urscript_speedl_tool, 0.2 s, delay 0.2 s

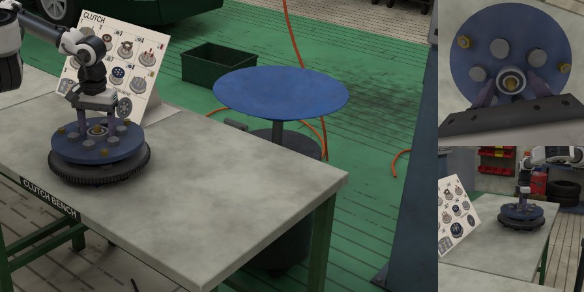R -311 714 1378, 0 100 0, -97 0 23, 68. Base. Camera 820, 1 48 88, 100 -1 0

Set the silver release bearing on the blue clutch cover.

speedl(in_tool([0.000, 0.000, -0.061, 0.00, 0.00, 0.00]), a=5)
rq_move(97)
set_base([0.000, 0.000, 0.00])
